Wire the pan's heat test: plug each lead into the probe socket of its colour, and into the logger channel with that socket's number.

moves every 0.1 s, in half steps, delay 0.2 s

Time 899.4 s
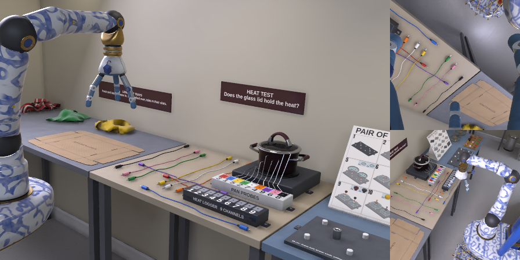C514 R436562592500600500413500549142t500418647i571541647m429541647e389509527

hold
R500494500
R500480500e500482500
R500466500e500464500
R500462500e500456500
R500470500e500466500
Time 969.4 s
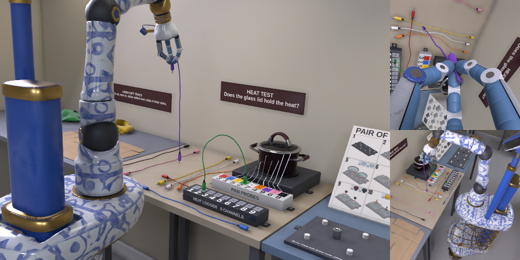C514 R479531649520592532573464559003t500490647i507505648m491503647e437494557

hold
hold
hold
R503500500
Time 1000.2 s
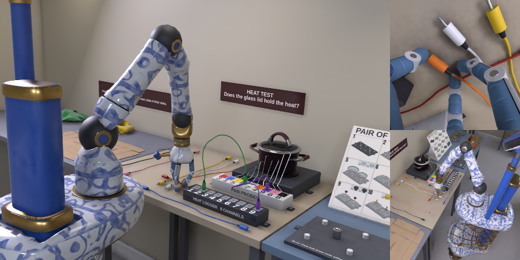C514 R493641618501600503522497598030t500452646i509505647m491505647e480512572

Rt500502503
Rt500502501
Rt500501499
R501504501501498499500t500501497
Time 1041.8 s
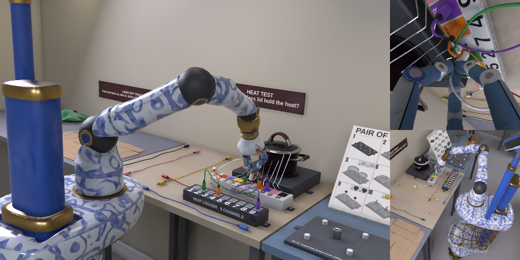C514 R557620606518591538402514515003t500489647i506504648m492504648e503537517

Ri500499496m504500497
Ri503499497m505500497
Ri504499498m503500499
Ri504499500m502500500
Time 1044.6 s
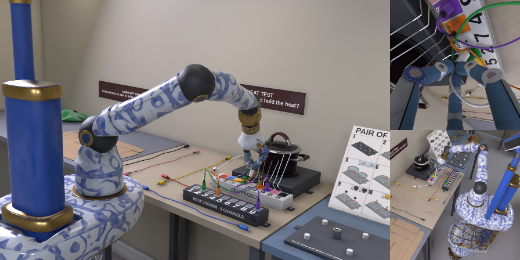C514 R557615606516593533402512514003t500489647i506505647m492505647e503535519

R504468504466500516500
R503470503469500513500i501499500
R503476503474500511500
R501486501484500507500
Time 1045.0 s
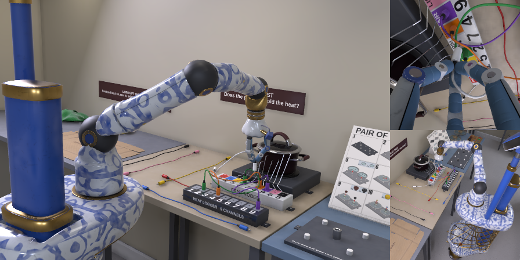C514 R558609606505599510401503512003t500489647i507505647m492505647e506533533

hold
hold
hold
hold
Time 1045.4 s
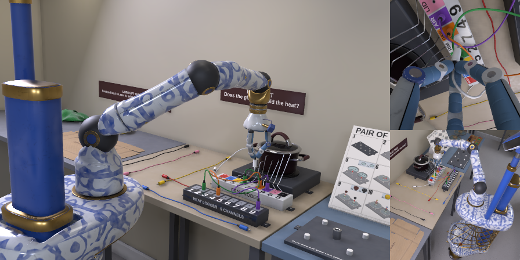C514 R558606606500600501401500512003t500489647i507504647m492505647e507534542

R493500501
R482500501
R473500501
R467500503e492490488
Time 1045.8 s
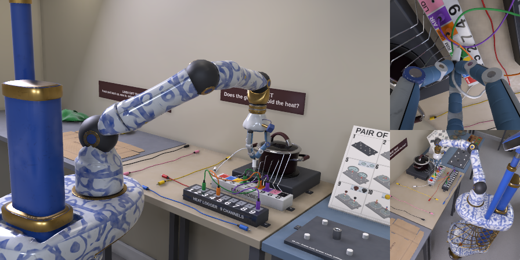C514 R556606606501600501401501512003t500489647i507504647m492505647e507533541

R465500503499500501500e492490488
R463500502
R463500502
R463502505
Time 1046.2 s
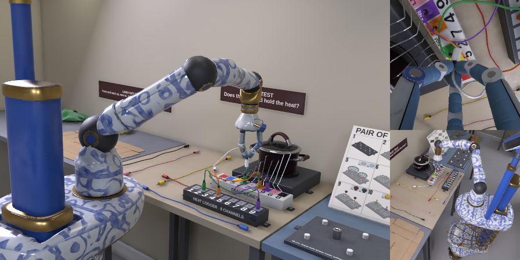C514 R549607607501600500401501512003t500489647i507504647m492505647e504530539

R465502503
R469504502
R476514498
R484524498
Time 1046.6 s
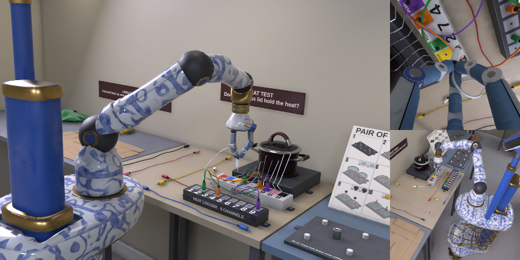C514 R541607607501600500401501512003t500489647i507504647m492505647e502527537

R489530497
R492532497
R493534498
R496534498e511516495
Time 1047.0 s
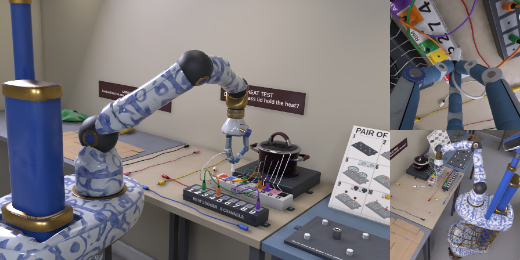C514 R539613607500600500401500512003t500489647i507504647m492505647e502528537

R499536496
R503534494
R507528493
R513520490
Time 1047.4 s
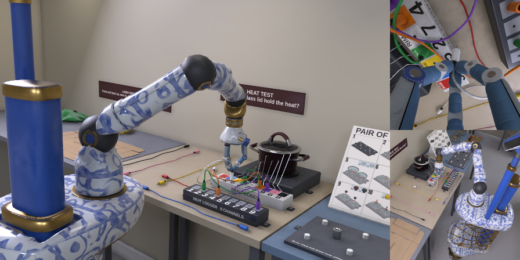C514 R538621606500600500401500512003t500489647i507504647m492505647e505531536

R520510484
R525502479
R528500477
R528500477
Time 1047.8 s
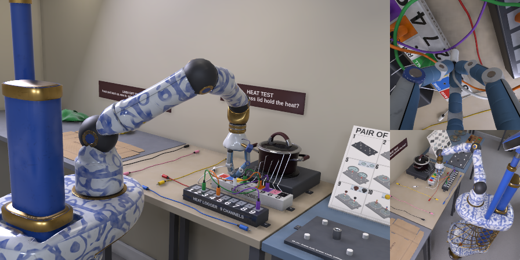C514 R542624603500600500401500512003t500489647i507504647m492505647e506533535

R528500477
R528498477
R525496479
R522492482m502497499
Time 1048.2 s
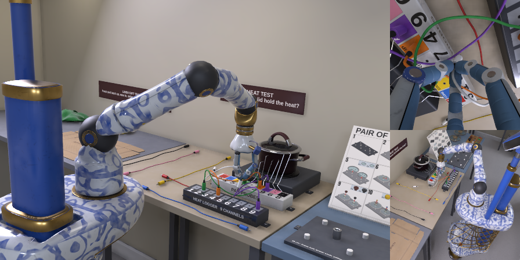C514 R548624598500600500401500512003t500489647i507504647m492505647e506534533

R513482490m502498499
R506472500
R500466506m501499499e494492500
R498464510
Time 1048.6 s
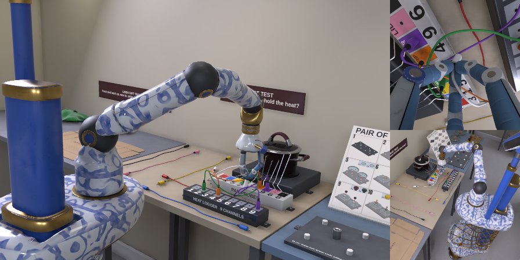C514 R551620596500600500401500512003t500489647i507504647m493505647e506534532

R498464510
R498466513
R498466510
R500466511
